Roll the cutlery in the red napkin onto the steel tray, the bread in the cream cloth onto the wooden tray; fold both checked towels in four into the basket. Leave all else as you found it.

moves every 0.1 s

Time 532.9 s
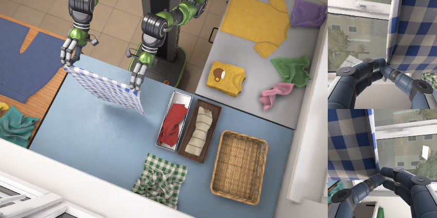C577 R409694341465512407495401488000t500494643i512506644m488507644e435712466 L477693316465512407504599512000t500506642i512497644m488495644e540712426

hold
hold
hold
hold
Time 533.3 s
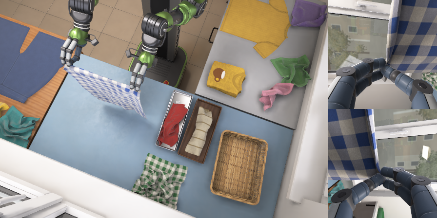C577 R409694341465512407495401488000t500494643i512506644m488507644e435712466 L477693316465512407504599512000t500506642i512497644m488495644e540712426

hold
hold
R500501500 L500501500
R500504499 L500503499
R499508496 L498508496
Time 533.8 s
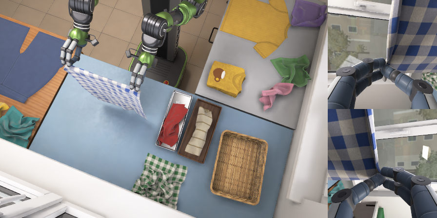C577 R409694341465512407495401488000t500494643i512506644m488507644e435712466 L477694316465512407504599512000t500506642i512497644m488495644e540712426

R498512494 L497513494
R497515491 L496517492
R497518488 L495519490
R496518487 L494519487
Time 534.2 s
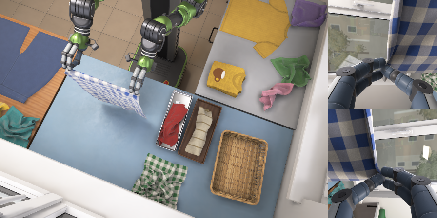C577 R409699338465512407496401488000t500494643i512506644m488507644e435712465 L475698313465512407504599512000t500506642i512497644m488495644e539712426

R495517485 L494518486
R494516484 L494516484
R494514483 L494515484
R494514483 L493514483
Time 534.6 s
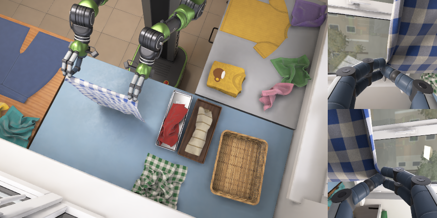C577 R407704333465512407495401489000t500494643i512506644m488507644e434712462 L473704308465512407504599512000t500506642i512497644m488495644e538712423

R494514483 L493514483
R494516483 L493515483
R493517483 L494516482500500499500
R493518483501500500500 L494518482
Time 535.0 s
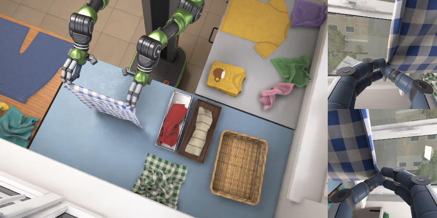C577 R405708328465512407496401489000t500494643i512506644m488507644e434712458 L471708303465512407504599512000t500506642i512497644m488495644e535712420

R493519482 L494519482501500499500
R493519482 L493520482
R493520482501500499500 L493520482
R493519482501500499500 L493520482501500500500
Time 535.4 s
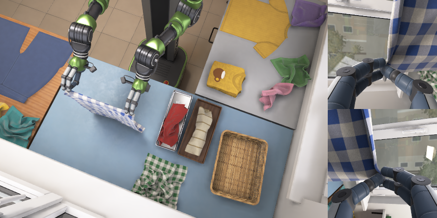C577 R402715321465513407495401488000t500494643i512506644m488507644e433712454 L469715296465513407505599512000t500506642i512497644m488495644e533712416

R493520482 L493520482502500500500
R493520482501500500500 L493520482
R493520482502500500500 L493520482
R493520482 L493520482501500499500
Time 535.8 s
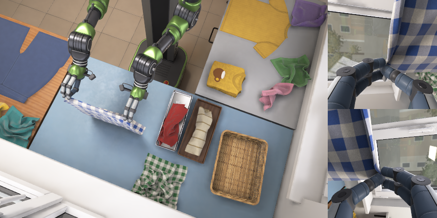C577 R400721316465514407495401487000t500494643i512506644m488507644e432711448 L466721291465515407505599514000t500506642i512497644m488495644e530711411

R493519482 L493520482
R493520482501500499500 L494520482501500499500
R493520482501500499500 L494520482
R493520482 L494519482502500500500
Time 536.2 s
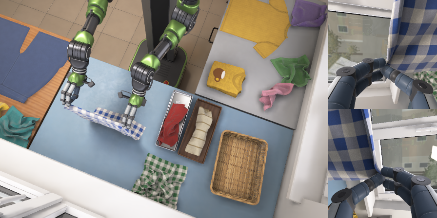C577 R398728310465516408494401485000t500494643i512506644m488507644e431710443 L464728285465516407506599515000t500506642i512497644m488495644e527710407

R493519482501500500500 L493519482
R494520482502500500500 L493520482
R494519482 L493520482501501499500
R494520482 L494520482
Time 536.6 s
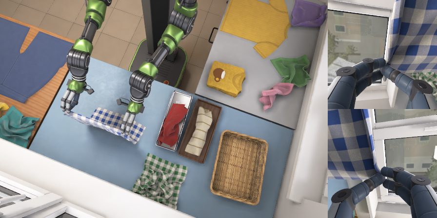C577 R396734304465517408494402484000t500494643i512506644m488507644e430708436 L462734279465517408506599516000t500506642i512497644m488495644e524708401

R493519482501500499500 L493519482501500499500
R493520483 L494520483
R493520483501500499500 L493519483501500500500
R493520483 L494519483501500500500
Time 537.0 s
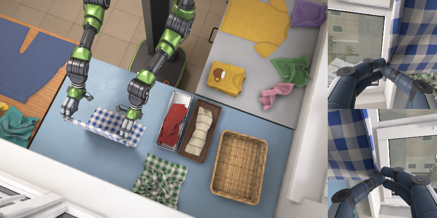C577 R393742297465518408493402483000t500494643i512506644m488507644e428706430 L459742272465518408507598517000t500506642i512497644m488495644e521706395

R493520483502500500500 L494520483502500500500
R493519483 L494520483
R494519483 L494520483
R494519483501500499500 L494520483501500499500
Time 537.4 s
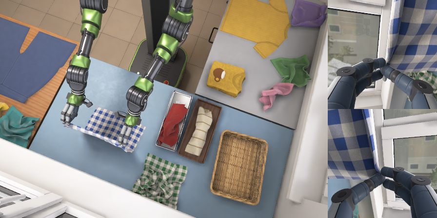C577 R391748291465520408493402481000t500494643i512506644m488507644e426703422 L457748266465520408507598519000t500506642i512497644m488495644e518703388

R494520483501500499500 L493519483501500499500
R493519483 L493519482
R493519483502500499500 L493519483502500499500
R494518484 L494518484
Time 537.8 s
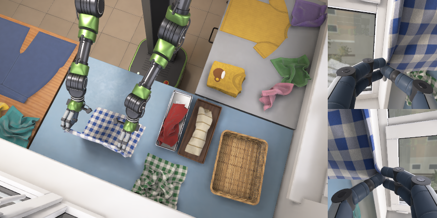C577 R389754286465521409493402481000t500494643i512506644m488507644e424698413 L455754261466521408507598519000t500506642i512497644m488495644e513697380

R495516486 L495516486
R497512490 L497512490
R498507494 L498507494
R499503498
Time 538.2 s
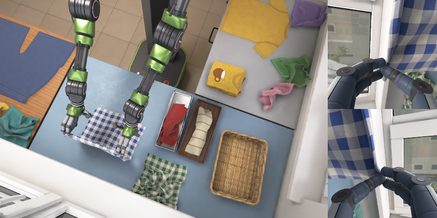C577 R387760281465522409492402479000t500494643i512506644m488507644e422691404 L453760256466522409508598521000t500506642i512497644m488495644e509691371

hold
hold
hold
hold
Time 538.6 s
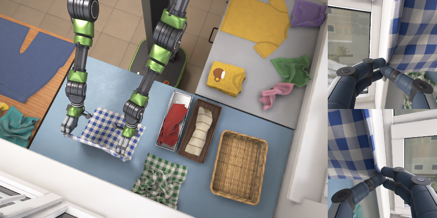C577 R387760280465522409492403479000t500494643i512506644m488507644e421690403 L453760256466522409508598521000t500506642i512497644m488495644e508690370

hold
hold
hold
L501499502 B501500500
R501498503 L501499503 B502500500
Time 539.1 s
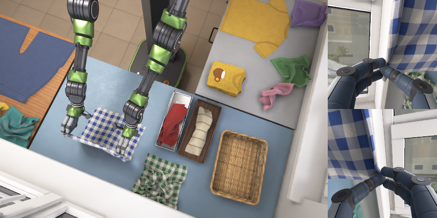C577 R387760280465522409492403479000t500494643i512506644m488507644e421690403 L453760255466522409508598521000t500506642i512497644m488495644e508690370

R501498504 L501499504 B503500500
R502499505 L502499505 B503500500
R503499507 L503499507 B505500500
R503499509 L504498509 B506500500
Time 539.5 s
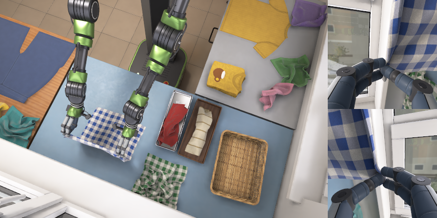C577 R387760280465522409492403479000t500494643i512506644m488507644e421691403 L453760255466522409508597521000t500506642i512497644m488495644e508691370

R504498510 L504498510 B507500500
R504499511 L504499511 B508500500
R505499513 L504498512 B509500500
R505499514 L505498514 B510500500
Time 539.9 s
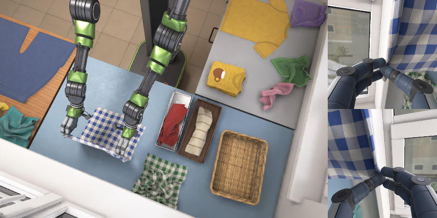C577 R387760280465522409492403479000t500494643i512506644m488507644e421695404 L453760255466522409508597521000t500506642i512497644m488495644e509695371

R505499515 L506499515 B511500500
R506498516 L506499516 B513500500
R506498517 L507499517 B513500500
R507499518 L507499518 B514500500
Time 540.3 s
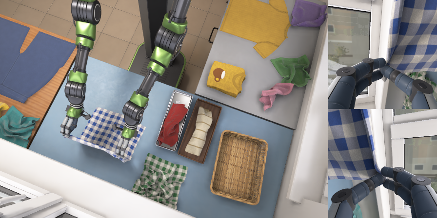C577 R386760279465522409492403479000t500494643i512506644m488507644e421699406 L453760254466522409508597521000t500506642i512497644m488495644e510699372

R507499519 L508499519 B514500500
R508499520 L508498520 B515500500
R508499521 L508499521 B515500500
R508499522 L508499522 B516500500
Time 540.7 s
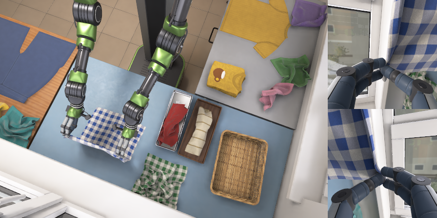C577 R387760279465522409492403479000t500494643i512506644m488507644e421703407 L453760254466522409508597521000t500506642i512497644m488495644e512703373

R508499522 L508499522 B517500501
R508499523 L508499522 B517500501
R508500523 L508499522 B517500500
R508499523 L508499523 B517500500
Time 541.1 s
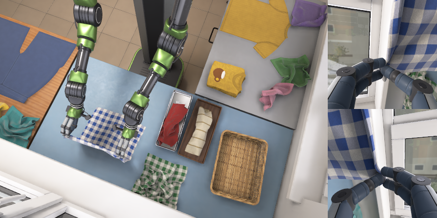C577 R387760279465522409492403479000t500494643i512506644m488507644e420706408 L453760254466522409508597521000t500506642i512497644m488495644e513706373

R508499523 L509499524 B518500500
R509499523 L509499524 B518500500
R509499523 L509499523 B517500500
R509499523 L508499522 B517500500
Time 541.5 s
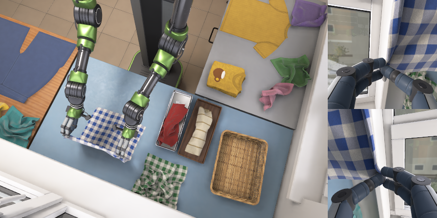C577 R387760279465522409492403479000t500494643i512506644m488507644e419709409 L453760254466522409508597521000t500506642i512497644m488495644e514709373

R508499523 L508499522 B517500500
R508499523 L508499522 B516500500
R508499521 L508500522 B515500500
R508499521 L508499521 B515500500
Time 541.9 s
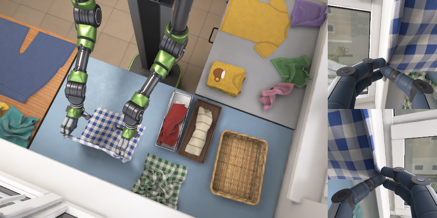C577 R387760279465523409492403479000t500494643i512506644m488507644e418711410 L453760254466522409508597521000t500506642i512497644m488495644e515711373

R507499520 L508499521 B515500500
R507499519 L507499519 B514500500
R506499518 L507499518 B513500500
R506499518 L507499517 B513500500
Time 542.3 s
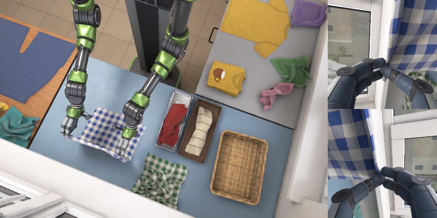C577 R387760279465523409492403479000t500494643i512506644m488507644e417712410 L453760254466522409508597521000t500506642i512497644m488495644e516712373

R506499517 L506499517 B512500500
R506500515 L506499516 B511500500
R506499514 L505499514 B509500500
R505499513 L505499513 B508500500
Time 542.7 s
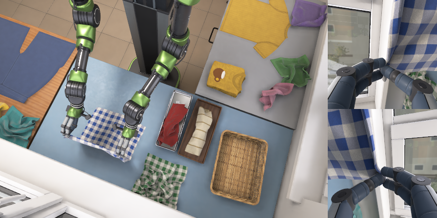C577 R387760279465522409492403479000t500494643i512506644m488507644e416712410 L453760255466522409508597521000t500506642i512497644m488495644e517712373

R504499512 L504500511 B508500500
R503499510 L504499510 B507500500
R503500508 L503499508 B505500500
R502500506 L503500507 B504500501
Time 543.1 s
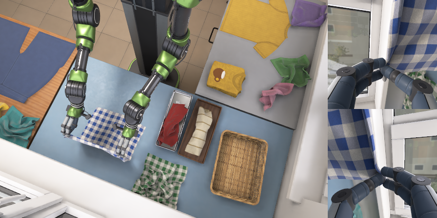C577 R387760280465523409492403479000t500494643i512506644m488507644e416712411 L453760255466522409508597521000t500506642i512497644m488495644e518712373

R502499506
L501499504 B502500500
hold
hold
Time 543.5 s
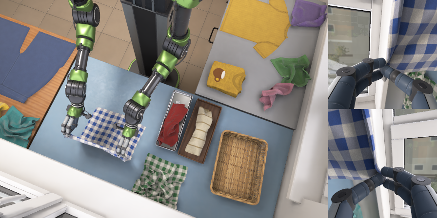C577 R387760280465522409492403479000t500494643i512506644m488507644e416712411 L453760255466522409508598521000t500506642i512497644m488495644e518712373

hold
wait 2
R499502498501500500500 L499502498501500500500
R498504495502500499500 L498504495502500499500
R496509490504500498500 L497509490504500498500
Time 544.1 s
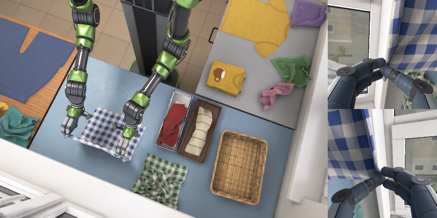C577 R387761279466523409492403478000t500494643i512506644m488507644e416712410 L453761255466523409508597522000t500506642i512497644m488495644e518712372

R495512486505500498500 L495512486506500498500
R494515484507500498500 L495515484507500498500
R494515484507500498500 L494515483507500498500
R496515489508500497500 L496515488508500497500
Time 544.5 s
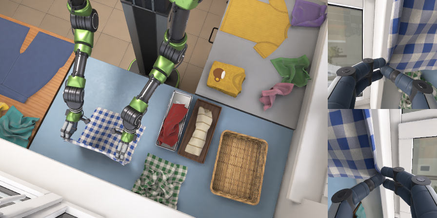C577 R385765275466530411490404472000t500494643i512506644m488507644e415712403 L451765250467530410510596528000t500506642i512497644m488495644e514712366

R499515495508500497500 L498514495508500497500
R502514504509500496500 L502514505509500496500
R505514512510500496500 L505514512510500496500
R507513516510500496500 L507513517510500496500
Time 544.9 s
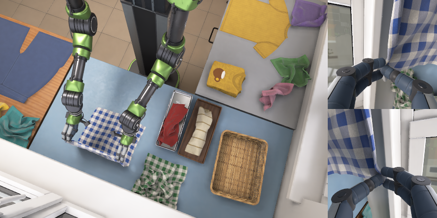C577 R385770274467539414486408464000t500494643i512506644m488507644e414711399 L451770250468539414514592537000t500506642i512497644m488495644e512711362

R508513519511500496500 L508513518511500496500
R508514519511500496500 L508514519511500496500
R508514519511500496500 L508514519511500496500
R508514519511500496500 L508515519511500496500
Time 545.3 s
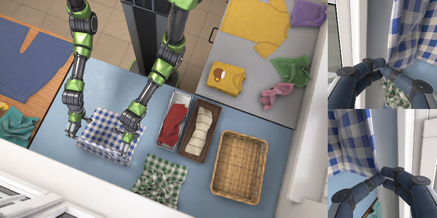C577 R387774279469549418483413454000t500494643i512506644m488507644e414711400 L453774254470549418517587546000t500506642i512496644m488495644e512711363

R508514519510500496500 L508514519510500496500
R508514519510500496500 L508514519510500496500
R509514519510500496500 L508514520510500496500
R509514520511500496500 L508514520511500496500
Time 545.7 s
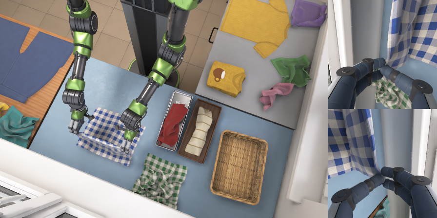C577 R390780286472560425479420444000t500494643i512506644m488507644e414711401 L456780261472560425521580556000t500505642i512496644m488495644e513711364

R508514520511500496500 L508514519511500496500
R508514519511500496500 L509514519511500496500
R508514519511500496500 L509514519511500496500
R508514519511499496500 L508514519511500496500
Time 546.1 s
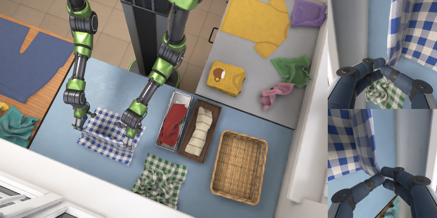C577 R392784291474568432476427436000t500494643i512506644m488507644e414711401 L459784266475569432524573564000t500505642i512496644m488495644e513711364

R508514519512499496500 L508514518512500496500
R508514519512500496500 L508514518512500496500
R508514519513500495500 L508514518513500495500
R509515519514500495500 L508515518514500495500
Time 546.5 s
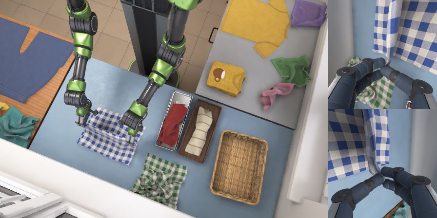C577 R395789298478579442473438426000t500494643i512506644m488507644e414711399 L461790273479579442528562574000t500505642i512496644m488495644e512711363

R509515519514500495500 L507515517514500495500
R509515519514500495500 L507515517514500495500
R509515519514500495500 L508515517514500495500
R508515519514500495500 L508515518514500495500
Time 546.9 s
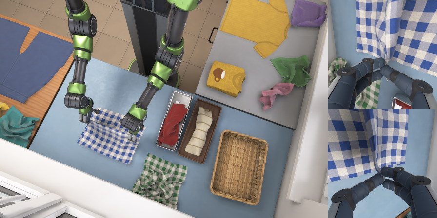C577 R398795304483588455470452418000t500493643i512506644m488507644e414711396 L464795278483588455531548582000t500505642i512496644m488495645e510711359

R508514519514500495500 L508514518514500495500
R508515520514500495500 L508515518514500495500
R509515519514500494500 L507515517514500495500
R509515519514500494500 L507515517514500495500
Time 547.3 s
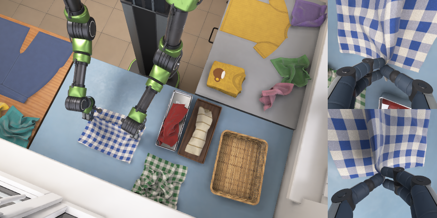C577 R401800310488594469467466412000t500493643i512506644m488507644e413710392 L466800284488594469533534588000t500505642i512496645m488495645e508710355

R508515519513500495500 L507514517513500495500
R507512516511500496500 L507512515511500495500
R506510514509500497500 L506510513509500496500
R504506509506500498500
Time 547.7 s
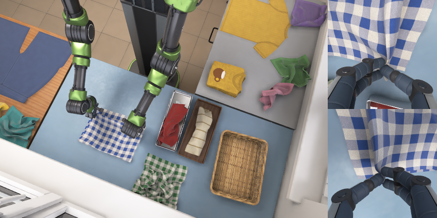C577 R403804315492598480466478408000t500493643i512506644m488507644e412709387 L468804288493598480534522592000t500505642i512496645m488495645e506708351

hold
hold
L500499501501500500500
hold
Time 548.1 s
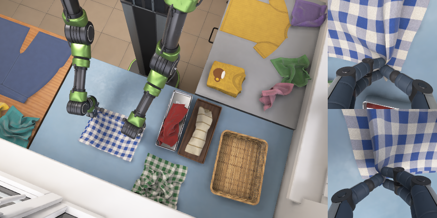C577 R404805316494598484466483408000t500493643i512506644m488507644e412708386 L469805290494598484534517592000t500505642i512496645m488495645e505708349

hold
hold
L501500501
R501500502501500499500 L501500502
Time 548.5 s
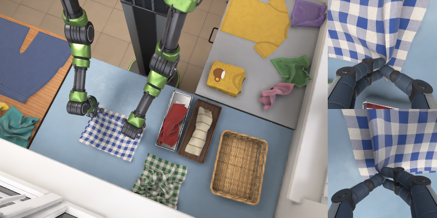C577 R404805316494598484466483408000t500493643i512506644m488507644e412708386 L469805290494599484534517592000t500505642i512496645m488495645e505708349

R502501504503500499500 L502502504502500499500
R503503508506500498500 L502503507505501498500
R504505511509500497500 L503505510509501497500
R505507514511501496500 L504507512511501496500
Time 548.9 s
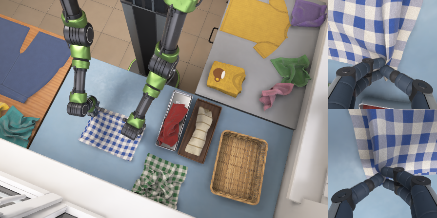C577 R405806319496599490465490407000t500493643i512506644m488507644e412707383 L470806292496599490535511593000t500505642i512496645m488495645e504707347

R506507516512501495500 L504508513512500495500
R506507515511501495500 L504508513512500495500
R505507513509500496500 L503508510509500496500
R503507508506500497500 L502507506506500498500
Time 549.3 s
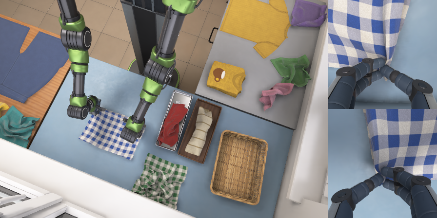C577 R406809323501600502465502407000t500493643i512506644m488507644e411705377 L471809296501600502535498593000t500505642i512496645m488495645e499703340

R501507504502500499500 L501506501
R500506500 L499506498500500500500
R499506498498500501500 L498506496498500501500
R499505497 L498505496497500501500
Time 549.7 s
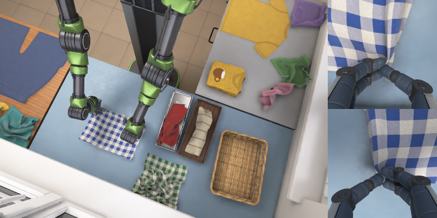C577 R406811323501600502465502407000t500493643i512506644m488507644e410703374 L470812295501600502535498593000t500505642i512496645m488495645e497700335

R499505498497500501500 L499504497497500501500
Rt500512493i500491496m500490496 L500503499t500489495i500510496m500510496
R500502502t500505498i500496499m500496499 L501502502t500496499i500503498m500503498
R501500504t500495502i500505502m500505502 L501500503t500507503i500493501m500494501
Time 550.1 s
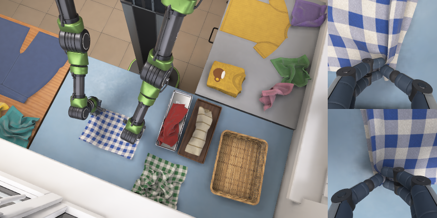C577 R406813323500600500465500407000t500493643i512506644m488507644e410703373 L470813294500600500535500594000t500505642i512495645m488494645e496700334

R501500505t500491503i500508503m500507503 L502499504t500510504i500490502m500491502
R502499505t500487503i500512502m500511502 L502499505t500515504i500487502m500489502
R502499504t500491502i500509501m500508501 L502499505t500510502i500491501
R502499505t500493500i500507500m500507500 L501499505t500507500i500493500m500493500
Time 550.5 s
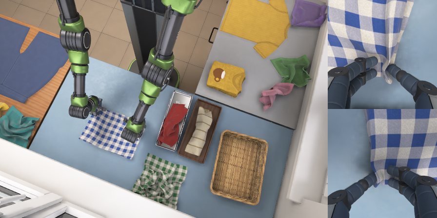C577 R406813324500600500464500407018t500482646i512517646m488517647e410704375 L471813295500600500535500594018t500518646i512483647m488483647e497701336

R502499505t500497500 L501499505
R502499505t500496500i500504500m500504500 L502499505t500504500i500496500m500496500
R502499505m500503500 L502499505t500503500m500497500
R502499506t500496500i500504500m500504500 L502498505t500504500i500496500m500496500
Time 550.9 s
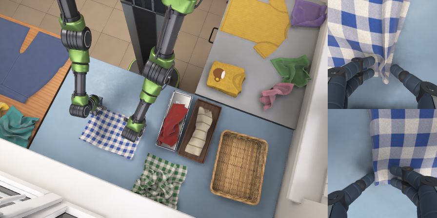C577 R407813325500600500464500407026t500478646i512521646m488521647e411705377 L471813296500600500535500594026t500522646i512479647m488479647e498702338

R502499507 L502498506t500502500
R503499509 L503499507m500498500
R504499512 L503499509
R505497513 L503497509499500501500
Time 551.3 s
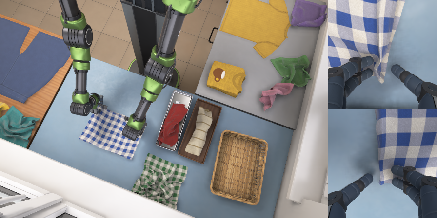C577 R408812328500600500464500407031t500476645i512523646m488523647e411706381 L472813298500600500535500594030t500524646i512477647m488477647e500704341

R505492513498500501500 L503492509498500501500
R504485511496500502500 L504486509496500501500
R504478510494500502500 L503478508494500502500
R503472508493500503500 L503472508493500503500
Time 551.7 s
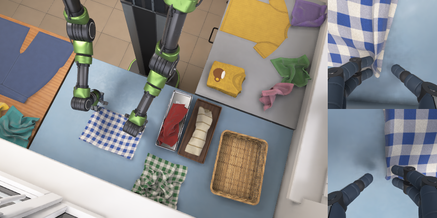C577 R409808331499600496465496407031t500476645i512523646m488523647e413709390 L472808300499600496535505593030t500524646i512477647m488477647e504708349

R503469508493500503500 L503469507492500503500
R502471507493500503500 L503470506493500503500
R502475506494500502500 L502475505494500502500
R501482504 L501482504
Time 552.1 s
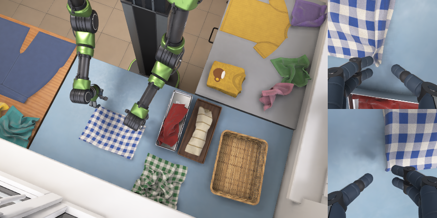C577 R410799333496599489465488407031t500476645i512523646m488523647e415712402 L473799302495599488535513593030t500524646i512477647m488477647e511711360

R501489502497500501500 L501489503497500501500
hold
hold
L500499500500500500500
